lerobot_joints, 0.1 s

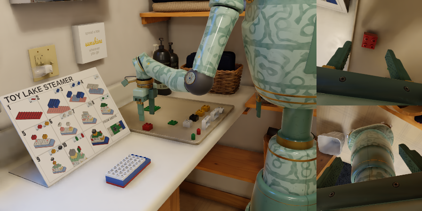R joints -1 2 -43 96 37 -114 80, 250 -35 15, 0 0 -100, 0 -100 0, 110. L joints -13 19 37 100 66 -122 65, 222 514 70, 0 0 -100, 80 -59 0, 68. Torso joints 528. Base. Camera -943 589 522, 94 -10 -34, -12 -99 -5
{"right_j1.pos": -0.9, "right_j2.pos": 1.7, "right_j3.pos": -42.7, "right_j4.pos": 95.8, "right_j5.pos": 37.5, "right_j6.pos": -114.0, "right_j7.pos": 80.3, "right_grip.pos": 100, "left_j1.pos": -13.1, "left_j2.pos": 18.7, "left_j3.pos": 36.6, "left_j4.pos": 99.9, "left_j5.pos": 66.0, "left_j6.pos": -122.2, "left_j7.pos": 65.3, "left_grip.pos": 61, "t1.pos": 527.9, "forward.pos": 0.0, "left.pos": 0.0, "turn_left.pos": 0.0}

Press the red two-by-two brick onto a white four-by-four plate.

{"right_j1.pos": -0.8, "right_j2.pos": 1.7, "right_j3.pos": -42.6, "right_j4.pos": 95.8, "right_j5.pos": 37.5, "right_j6.pos": -114.0, "right_j7.pos": 80.3, "right_grip.pos": 100, "left_j1.pos": -13.2, "left_j2.pos": 18.6, "left_j3.pos": 36.4, "left_j4.pos": 99.1, "left_j5.pos": 64.9, "left_j6.pos": -120.2, "left_j7.pos": 63.9, "left_grip.pos": 61, "t1.pos": 527.8, "forward.pos": -0.1, "left.pos": 0.1, "turn_left.pos": 0.0}
